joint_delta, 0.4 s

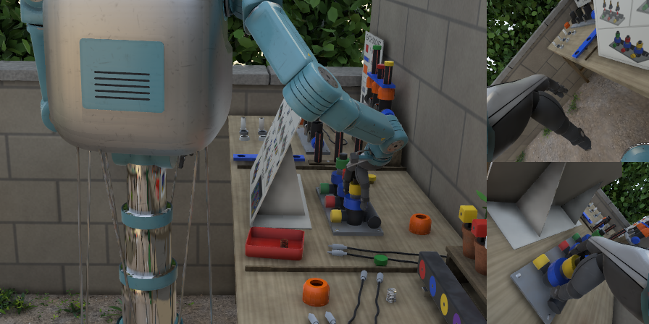R joints -52 26 42 92 93 -56 -83, 97 -511 75, -1 0 -100, 92 40 0, 63, tips 16 7 125, 21 86 126, 4 85 126. L joints 6 4 -65 102 -28 -84 65, 282 -35 94, 0 0 -100, -100 0 0, 96, tips 15 12 123, 21 -106 124, 4 -106 125. Torso joints 519. Base. Camera -1495 -416 670, 94 11 -31, 13 -99 2

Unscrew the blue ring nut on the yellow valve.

R497386521597331632799489t500507500i501498500m500494500 L500498499498499500501500
